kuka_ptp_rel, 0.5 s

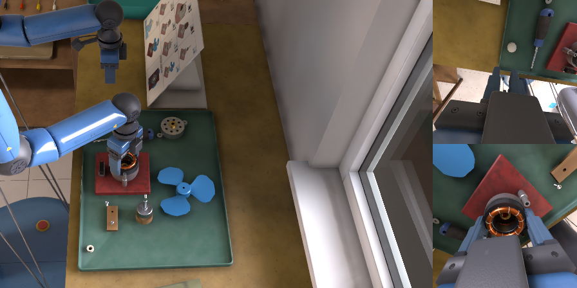R joints -36 1 86 0 -87 75, 371 -1 74, 0 0 -100, -62 -78 0, 72. L joints 3 -16 121 0 -105 -3, 330 228 177, 0 0 -100, 0 -100 0, 19. Torso joints 828. Base. Camera 353 -1001 1399, 16 62 -77, 99 -10 13

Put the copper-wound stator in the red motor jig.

R: PTP_REL {A1 -0.01, A2 0.04, A3 -0.23, A4 -0.02, A5 0.19, A6 0.00}
R: GRIP(86.6)
